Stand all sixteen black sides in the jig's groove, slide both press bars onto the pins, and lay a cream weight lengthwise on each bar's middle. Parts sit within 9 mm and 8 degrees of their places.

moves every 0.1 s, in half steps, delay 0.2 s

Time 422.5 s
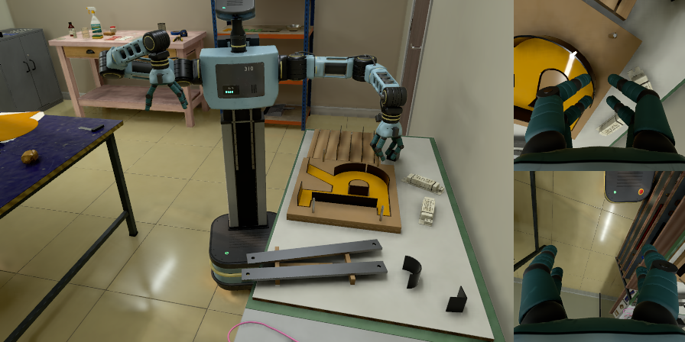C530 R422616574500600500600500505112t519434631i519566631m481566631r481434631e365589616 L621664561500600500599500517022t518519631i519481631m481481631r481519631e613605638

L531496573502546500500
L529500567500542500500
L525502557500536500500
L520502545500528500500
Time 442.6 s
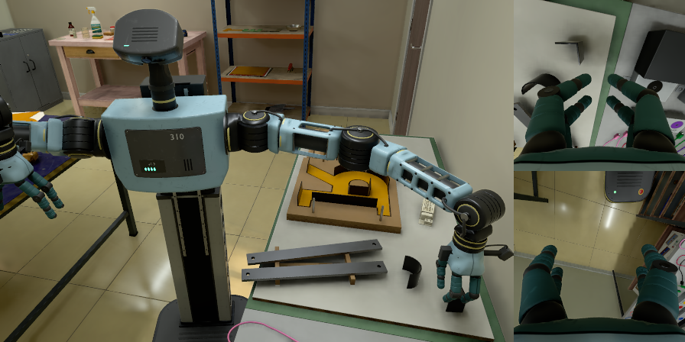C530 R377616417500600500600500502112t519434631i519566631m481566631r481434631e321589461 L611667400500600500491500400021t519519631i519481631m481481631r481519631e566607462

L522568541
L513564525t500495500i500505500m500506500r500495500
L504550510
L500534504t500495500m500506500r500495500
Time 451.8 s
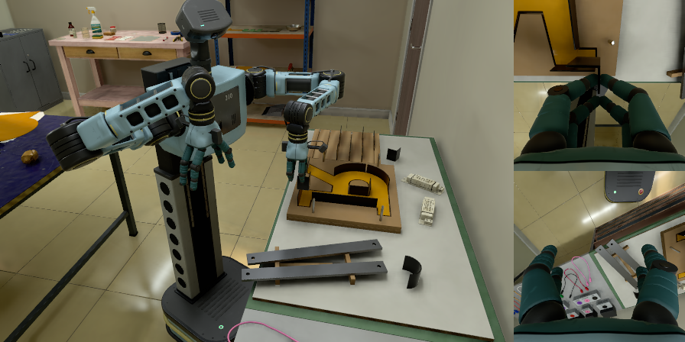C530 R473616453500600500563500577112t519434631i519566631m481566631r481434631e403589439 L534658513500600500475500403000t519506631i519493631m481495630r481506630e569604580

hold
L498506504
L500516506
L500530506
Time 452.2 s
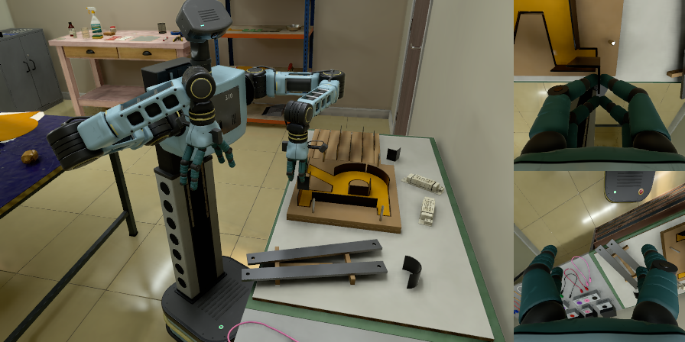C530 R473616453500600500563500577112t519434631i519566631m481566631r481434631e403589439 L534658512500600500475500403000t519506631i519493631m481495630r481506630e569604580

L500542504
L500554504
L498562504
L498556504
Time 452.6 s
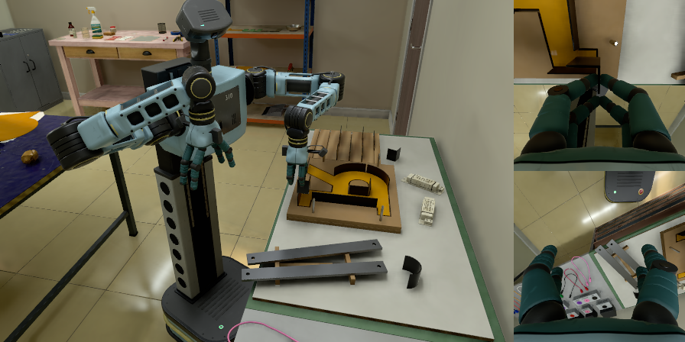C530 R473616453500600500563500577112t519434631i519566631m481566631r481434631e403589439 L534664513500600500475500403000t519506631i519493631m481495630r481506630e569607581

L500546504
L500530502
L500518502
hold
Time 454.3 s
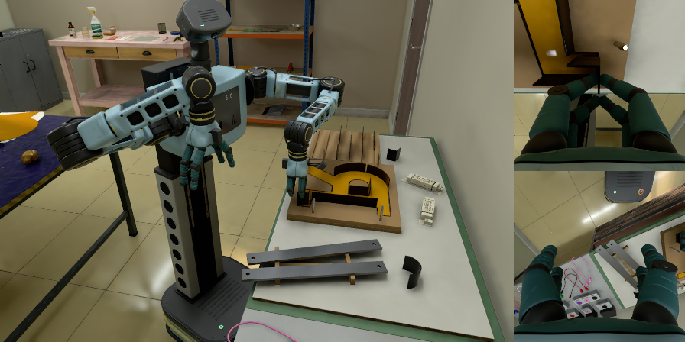C530 R473616453500600500563500577112t519434631i519566631m481566631r481434631e403589439 L534674513500600500475500403000t519506631i519493631m481495630r481506630e569611581

L508504506
L504508504
L502512504
L500514502
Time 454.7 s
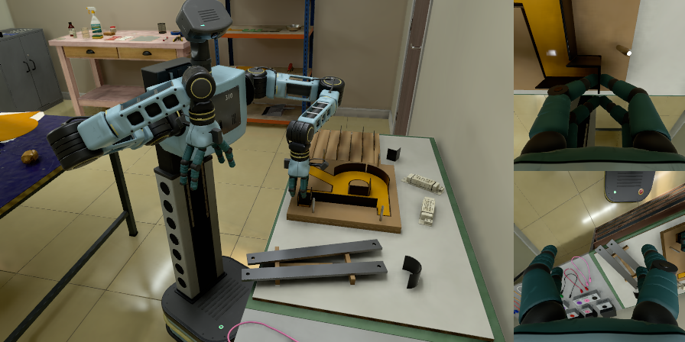C530 R473616453500600500563500577112t519434631i519566631m481566631r481434631e403589439 L536675514500600500476500403000t519506631i519493631m481495630r481506630e569611582

L500514502
L498514502
L500498502
hold
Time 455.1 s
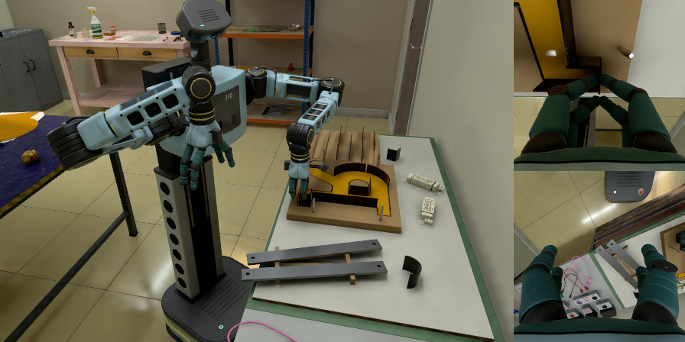C530 R473616453500600500563500577112t519434631i519566631m481566631r481434631e403589439 L536676514500600500476500403000t519506630i519493630m481495630r481506630e569612582

hold
L500496504
hold
L498498504
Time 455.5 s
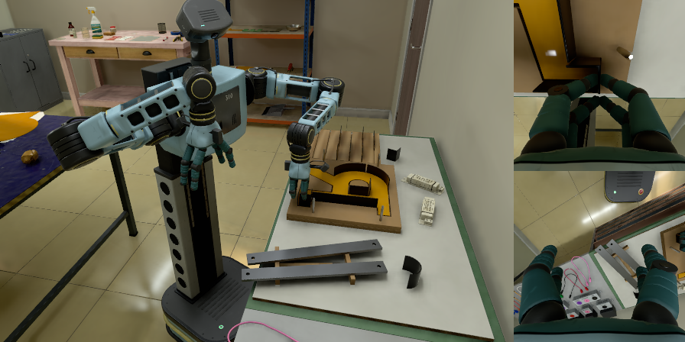C530 R473616453500600500563500577112t519434631i519566631m481566631r481434631e403589439 L536676514500600500476500403000t519506631i519493630m481495630r481506630e569612582

hold
L500496502
L498492502
L498488504500502500500
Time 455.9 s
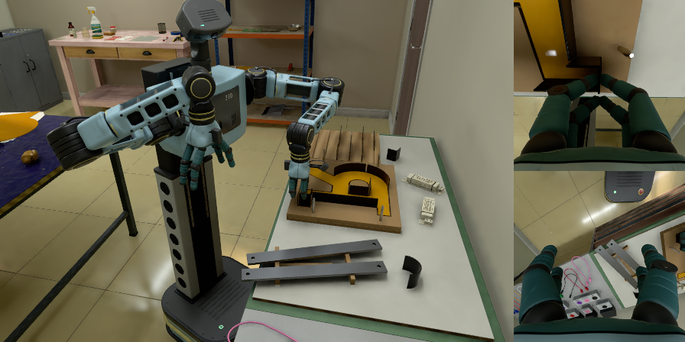C530 R473616453500600500563500577112t519434631i519566631m481566631r481434631e403589439 L536676514500600500476500403000t519506631i519493630m481495630r481506630e569612582

L496490506500504500500
L498498506
L500506504
L500512502
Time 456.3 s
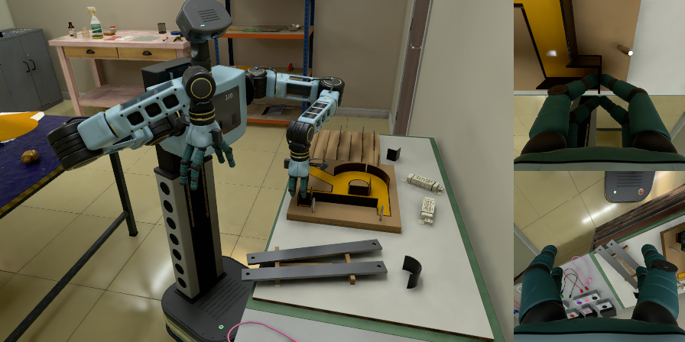C530 R473616453500600500563500577112t519434631i519566631m481566631r481434631e403589439 L536675514500600500475500403000t519506631i519493630m481495630r481506630e569611583

L500514502
L498516502
L500500502
L500498502
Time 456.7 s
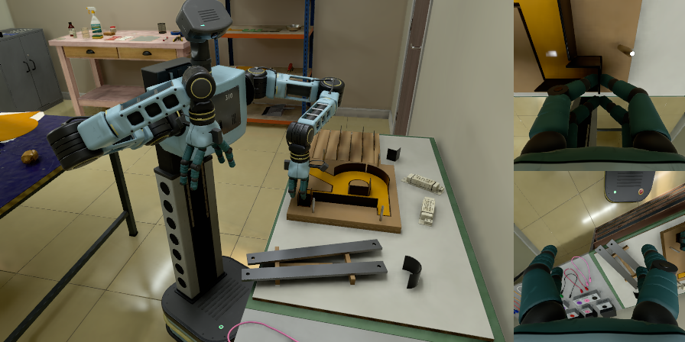C530 R473616453500600500563500577112t519434631i519566631m481566631r481434631e403589439 L536676514500600500474500403000t519506631i519493630m481495630r481506630e569612583

hold
hold
hold
hold
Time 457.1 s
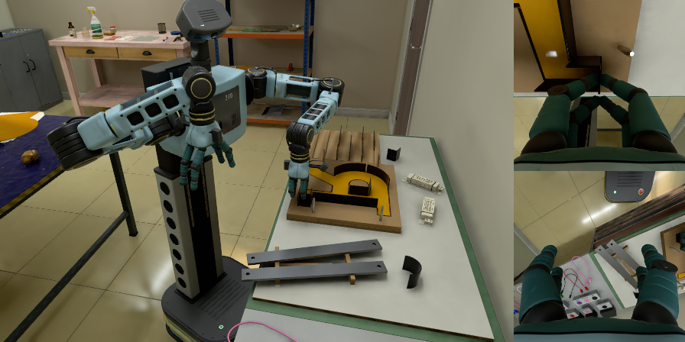C530 R473616453500600500563500577112t519434631i519566631m481566631r481434631e403589439 L536676514500600500474500403000t519506631i519493630m481495630r481506630e569612583

hold
L498500504
L496502506
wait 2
L500502502
L504502502
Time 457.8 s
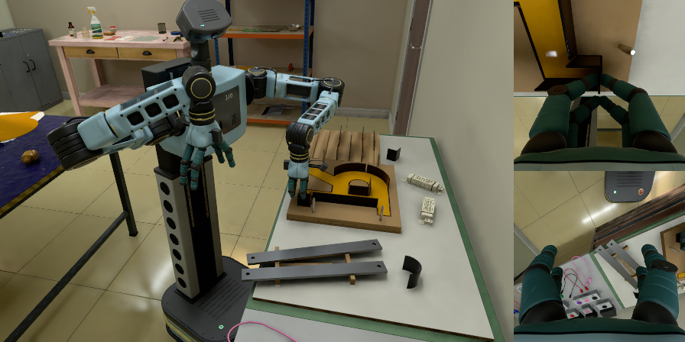C530 R473616453500600500563500577112t519434631i519566631m481566631r481434631e403589439 L535676515500600500474500403000t519506631i519493630m481495630r481506630e569612583

L506502500
L504502502500498500500
L502502500
L500502496
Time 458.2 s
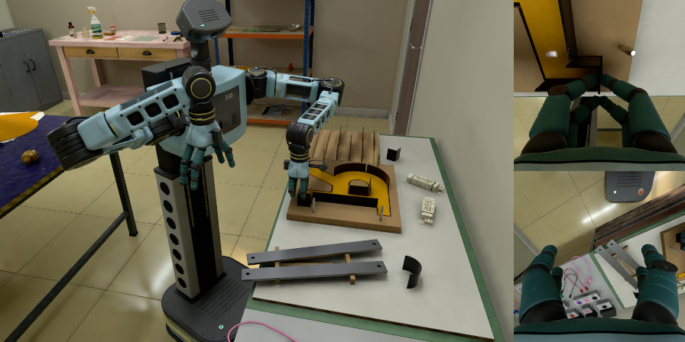C530 R473616453500600500563500577112t519434631i519566631m481566631r481434631e403589439 L536676514500600500474500403000t519506631i519493630m481495630r481506630e569612583

hold
L498502496
L496502500
L494502502
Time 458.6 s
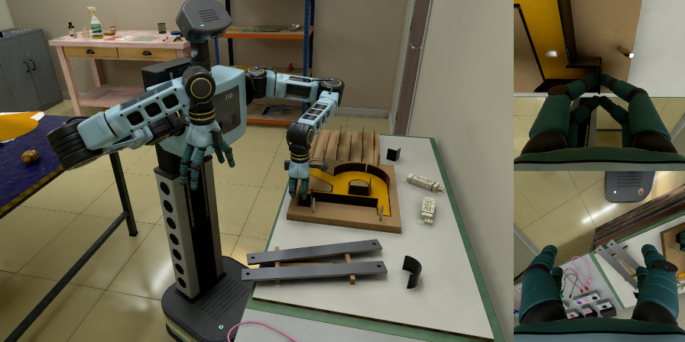C530 R473616453500600500563500577112t519434631i519566631m481566631r481434631e403589439 L536676514500600500475500403000t518506631i519493630m481495630r481506630e569612582

L494502504
L494502504
L496502504
L500502506
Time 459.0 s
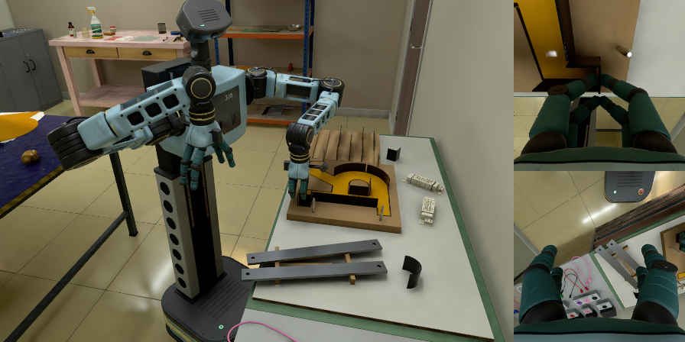C530 R473616453500600500563500577112t519434631i519566631m481566631r481434631e403589439 L536676514500600500475500403000t519506631i519493630m481495630r481506630e569612582

L502506506
L502510504
L500512504
L500516502
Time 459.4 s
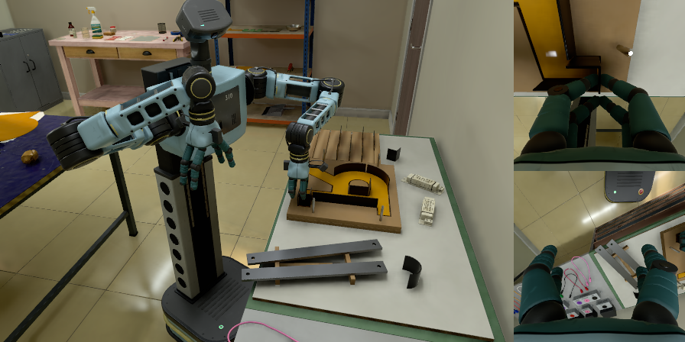C530 R473616453500600500563500577112t519434631i519566631m481566631r481434631e403589439 L536676514500600500475500403000t519506631i519493630m481495630r481506630e569612582

L500500502
hold
hold
hold
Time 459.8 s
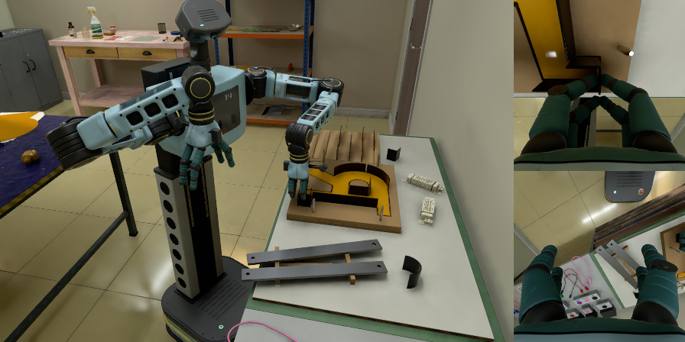C530 R473616453500600500563500577112t519434631i519566631m481566631r481434631e403589439 L536676514501600500475500403000t519506631i519493630m481495630r481506630e569612582

hold
hold
L500498504
L500494504
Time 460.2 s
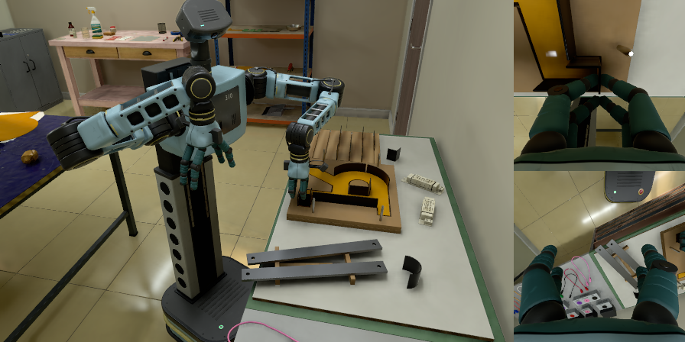C530 R473616453500600500563500577112t519434631i519566631m481566631r481434631e403589439 L536676514500600500475500403000t518506631i519493630m481495630r481506630e569612582

L500492502
L502492500
hold
hold
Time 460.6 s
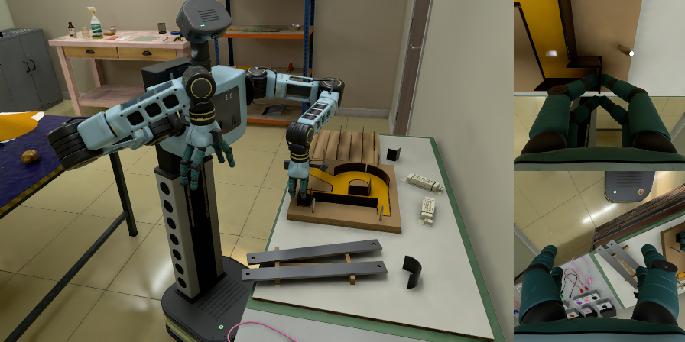C530 R473616453500600500563500577112t519434631i519566631m481566631r481434631e403589439 L536675514500600500475500403000t518506631i519493630m481495630r481506630e569612582

hold
L498498498
L498498496
hold
hold
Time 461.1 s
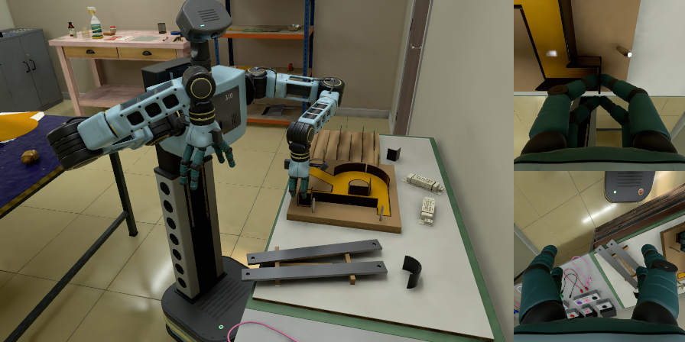C530 R473616453500600500563500577112t519434631i519566631m481566631r481434631e403589439 L536675514500600500475500403000t518506631i519493630m481495630r481506630e569612582

hold
hold
L498502502
L498506502
L498510502
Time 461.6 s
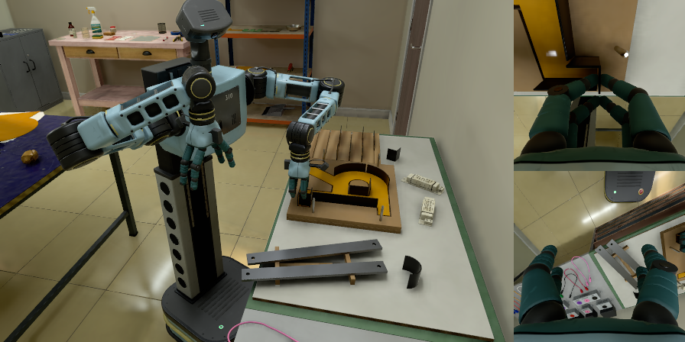C530 R473616453500600500563500577112t519434631i519566631m481566631r481434631e403589439 L536675513500600500475500403000t518506631i519493630m481495630r481506630e569612582

L500512502
L500512504
L500512504
L500512504
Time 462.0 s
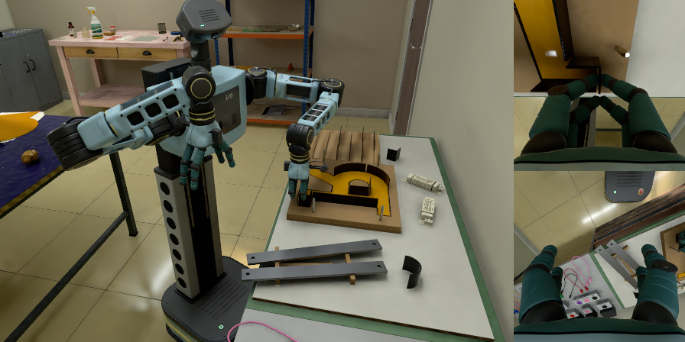C530 R473616453500600500563500577112t519434631i519566631m481566631r481434631e403589439 L536677513500600500475500403000t518506631i519493630m481495630r481506630e569613581

L500512504
L500510502
hold
L500504502
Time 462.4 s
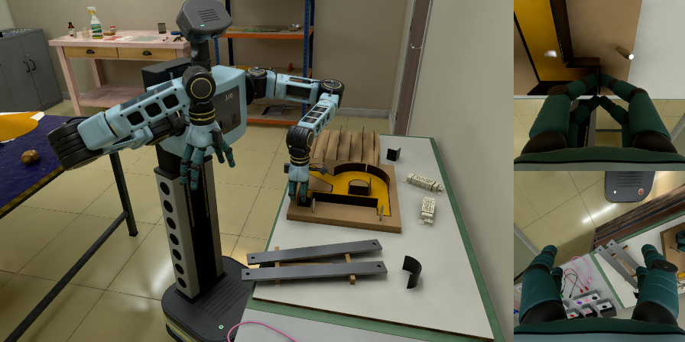C530 R473616453500600500563500577112t519434631i519566631m481566631r481434631e403589439 L536679513500600500475500403000t518506631i519493630m481495630r481506630e569614582

hold
hold
hold
Lt500491496i500514493m500514493r500487493
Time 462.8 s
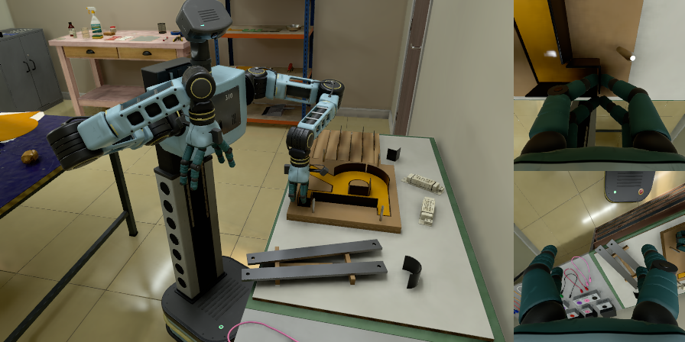C530 R473616453500600500563500577112t519434631i519566631m481566631r481434631e403589439 L536679513500600500475500403000t518506631i519493630m481495630r481506630e569614582

Lt500497499i500505498m500505498r500495498
Lt500501500i500499500m500499500r500501500
Lt500503500i500497500m500497500r500503500
Lt500505500i500495500m500495500r500505500
Lt500508500i500492500m500492500r500506500
Lt500506500i500495500r500506500
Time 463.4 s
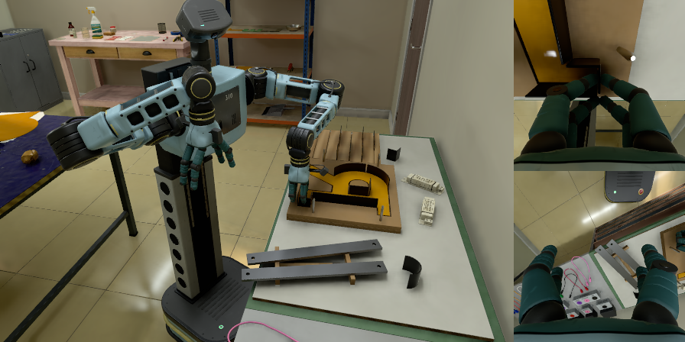C530 R473616453500600500563500577112t519434631i519566631m481566631r481434631e403589439 L536679513500600500475500403002t518509631i519490631m481493631r481508631e569614582

Lm500494500
L500498502t500503500i500497500m500495500r500505500
L500490502
L500480502t500503500i500497500m500496500r500504500
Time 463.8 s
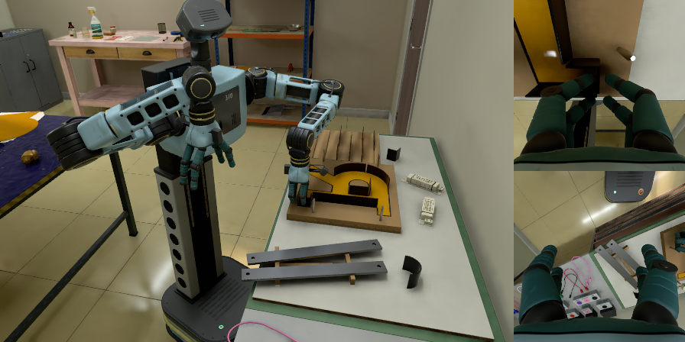C530 R473616453500600500563500577112t519434631i519566631m481566631r481434631e403589439 L536679513500600500475500403015t518515631i519485631m481486631r481514631e569614582

L500460504
L502444508
L513430525500492500500
L526426547500482500500
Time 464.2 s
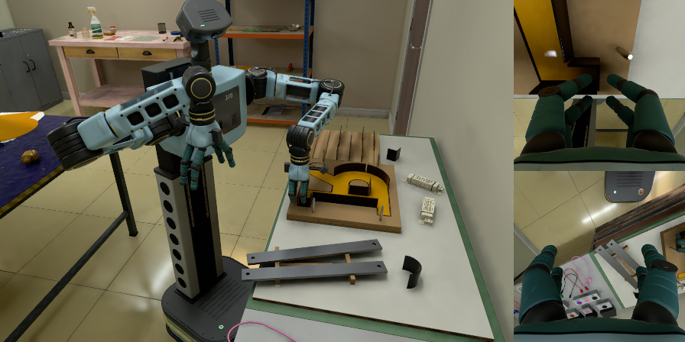C530 R473616453500600500563500577112t519434631i519566631m481566631r481434631e403589439 L536676513500600500475500403021t518518631i519482631m481481631r481518631e569612582

L545438576500468500500
L558456599500460500500
L565476611502454500500
L569490617502452500500
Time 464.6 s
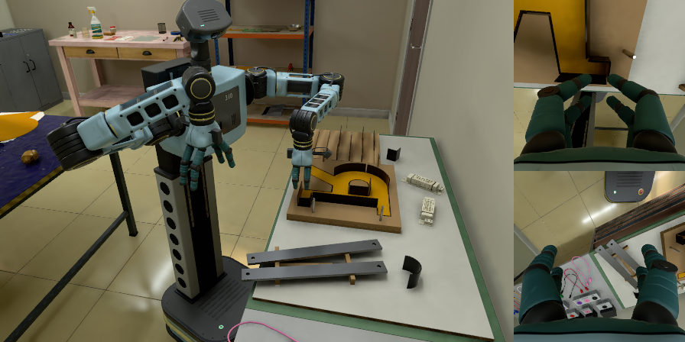C530 R473616453500600500563500577112t519434631i519566631m481566631r481434631e403589439 L541665521500600499486499401021t518519631i519481631m481481631r481519631e570607595

L569496619502450500500
L571500619502450500500
L571500621502450500500
L571500621502450500500
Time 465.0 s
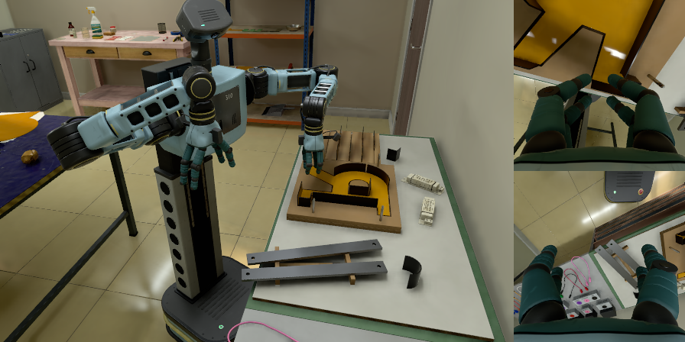C530 R473616453500600500563500577112t519434631i519566631m481566631r481434631e403589439 L552662539500600499513499401021t518519631i519481631m481481631r481519631e566607617

L571500621502450500500
L569500619502450500500
L569500619502450500500
L569500619502450498500
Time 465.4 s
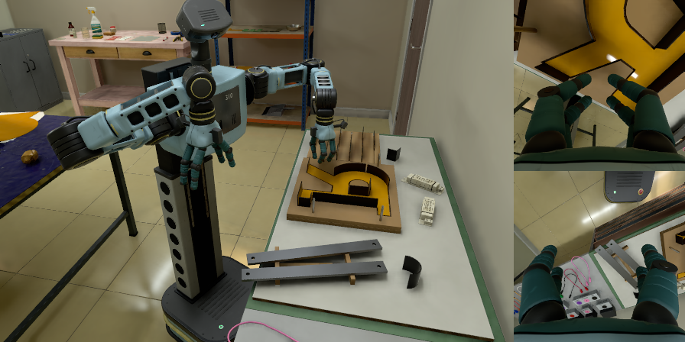C530 R473616453500600500563500577112t519434631i519566631m481566631r481434631e403589439 L563662558499600499539500408021t518519631i519481631m481481631r481519631e555605637

L571500619502452498500
Re502498500 L571500619502452498500e432498553
L571500619502450498500
L569500619502450500500
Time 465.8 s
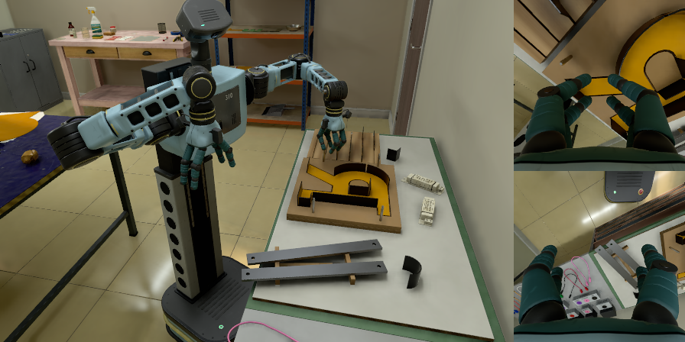C530 R473616453500600500563500577112t519434631i519566631m481566631r481434631e403589439 L575663577499600500563500422021t518519631i519481631m481481631r481519631e542604648

L569500619502450500500
L569500619502452500500
L569498617502452498500
L565498611502454498500e483504511
